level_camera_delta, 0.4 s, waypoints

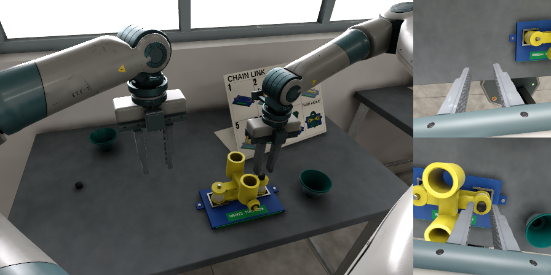R 178 532 551, -1 100 0, 96 1 29, 30. L -97 412 433, 0 100 0, 94 0 35, 41. Camera 638, 2 61 79, 100 -3 0

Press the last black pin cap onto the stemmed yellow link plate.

R517413577500500499500 L350539569500485500500
